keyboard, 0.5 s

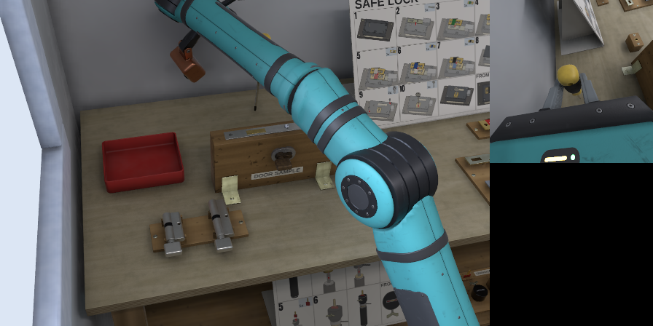R 47 627 1053, 73 64 22, 29 1 -96, 32. Base. Camera 800, 1 68 73, 100 -2 0

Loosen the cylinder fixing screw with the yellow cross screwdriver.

> a10 f6 s3 k1 j4 x5
